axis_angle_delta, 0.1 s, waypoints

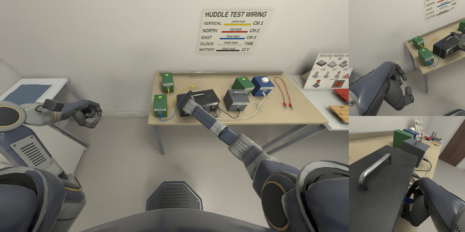R 609 -194 34, 34 7 -94, 18 -98 0, 6, tips 16 32 106, 18 60 108, 7 45 63, -10 43 56, -22 42 51. L 373 298 307, 0 -34 -94, -100 0 0, 9, tips 18 -30 106, 18 -64 108, 6 -43 74, -10 -40 66, -22 -39 60. Base. Camera 106 0 700, 58 -1 -81, -2 -100 0

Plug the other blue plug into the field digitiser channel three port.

right position: -0.1 0.0 1.6; gripper: 0.9; thumb: 0.0 -0.2 0.0; index: -0.1 0.3 0.0; middle: 0.0 -0.1 0.5; ring: 0.0 -0.2 0.2; little: 0.0 -0.1 0.2
left position: 0.1 0.0 0.0; rotation: -0.14 -0.50 0.85 0.4; gripper: 1.0; index: 0.0 0.0 0.0; middle: 0.0 0.0 0.0; ring: 0.0 0.0 0.0; little: 0.0 0.0 -0.1
base: 0.0 0.0 0.1
